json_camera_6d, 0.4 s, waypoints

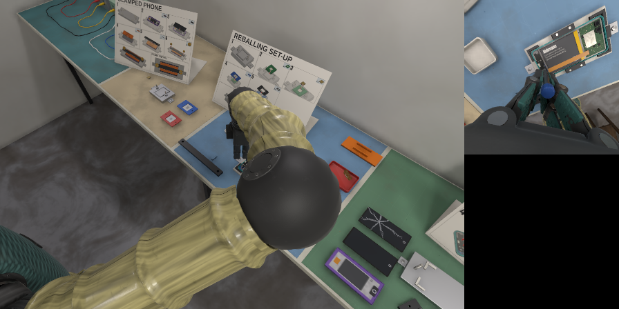R 31 -6 946, 0 59 81, 5 81 -59, 8. Base. Camera 856, -1 -58 -81
{"arm": {"position": [0.031, -0.006, 0.946], "rotation": [0.999, -0.042, 0.029, 0.051, 0.809, -0.585], "gripper": 0.008}, "base": [0.000, 0.000, 0.000]}

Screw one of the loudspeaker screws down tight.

{"arm": {"position": [0.030, -0.008, 0.949], "rotation": [0.999, 0.040, -0.031, -0.050, 0.808, -0.587], "gripper": 0.007}, "base": [0.000, 0.000, 0.000]}
